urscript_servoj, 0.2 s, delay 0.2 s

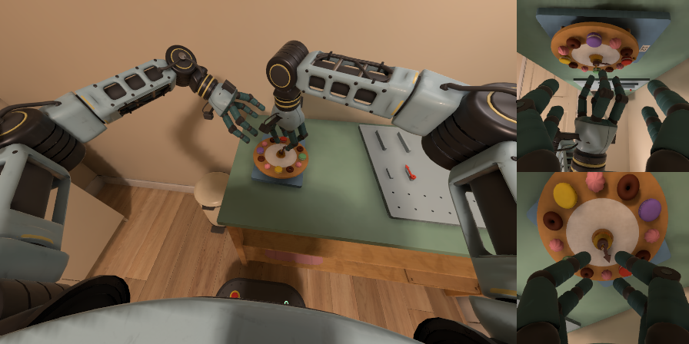R joints 102 13 -95 77 91 -93 14, 532 -36 94, 14 -12 -98, 66 76 0, 26, tips 18 -21 131, 19 21 131, -19 21 131, -19 -21 131. L joints 90 42 -85 79 -44 68 25, 541 65 144, -7 -79 -61, 100 -8 -1, 100, tips 18 59 131, 19 -58 131, -19 -58 131, -19 58 131. Torso joints 563. Base. Camera 129 9 455, 60 6 -80, 11 -99 0
servoj([1.7775, 0.2287, -1.6602, 1.3466, 1.5969, -1.6178, 0.2493]) # right
rq_move(195) # right
set_thumb([0.018, -0.021, 0.131]) # right
set_index([0.019, 0.021, 0.131]) # right
set_middle([-0.019, 0.021, 0.131]) # right
set_ring([-0.019, -0.021, 0.131]) # right
servoj([1.5752, 0.7319, -1.4899, 1.3742, -0.7713, 1.1925, 0.4320]) # left
rq_move(26) # left
set_thumb([0.018, 0.059, 0.131]) # left
set_index([0.019, -0.058, 0.131]) # left
set_middle([-0.019, -0.058, 0.131]) # left
set_ring([-0.019, 0.058, 0.131]) # left
set_torso([0.563])
set_base([0.000, 0.000, 0.0000])

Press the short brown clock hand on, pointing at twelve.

set_thumb([0.019, -0.021, 0.131]) # right
servoj([1.5671, 0.6992, -1.4851, 1.3377, -0.7702, 1.1826, 0.4216]) # left
rq_move(25) # left
set_thumb([0.018, 0.059, 0.130]) # left
set_base([0.000, 0.000, -0.0006])
